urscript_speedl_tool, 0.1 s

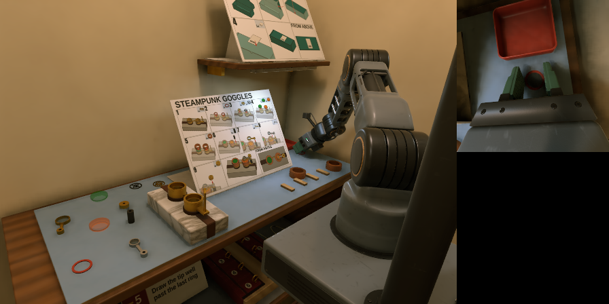R 315 410 1131, -44 71 55, 77 0 63, 37. Base. Camera 1291, 1 36 93, 100 -3 0

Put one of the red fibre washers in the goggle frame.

speedl(in_tool([0.045, -0.010, -0.061, 0.02, -0.03, -0.04]), a=5)
rq_move(167)
set_base([0.000, 0.000, 0.00])
